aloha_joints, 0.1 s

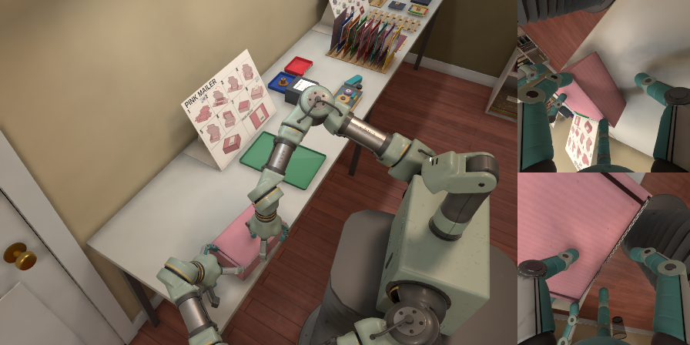R joints 110 11 -118 105 -94 73 82, 433 -9 80, -3 1 -100, -95 30 3, 84, tips 0 -49 146, 44 25 147, -43 25 147. L joints 68 35 -66 80 -104 97 82, 529 104 61, -18 -61 -78, 24 74 -63, 101, tips 0 58 146, 51 -29 147, -51 -29 146. Torso joints 265. Base. Camera 228 571 1105, 24 -62 -75, -93 -37 0
[1.183, 0.606, -1.147, 1.391, -1.814, 1.699, 1.433, 0.71, 0.000, 0.058, 0.146, 0.051, -0.029, 0.147, -0.051, -0.029, 0.146, 1.916, 0.187, -2.066, 1.827, -1.644, 1.275, 1.433, 0.59, 0.000, -0.049, 0.146, 0.044, 0.025, 0.147, -0.043, 0.025, 0.147, 0.265, 0.000, 0.000, 0.000]

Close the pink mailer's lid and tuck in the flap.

[1.180, 0.600, -1.159, 1.388, -1.831, 1.695, 1.456, 0.60, 0.000, 0.058, 0.146, 0.042, -0.027, 0.147, -0.047, -0.015, 0.146, 1.909, 0.186, -2.067, 1.820, -1.638, 1.275, 1.423, 0.57, 0.000, -0.047, 0.147, 0.044, 0.025, 0.147, -0.043, 0.025, 0.147, 0.264, 0.000, 0.000, 0.000]
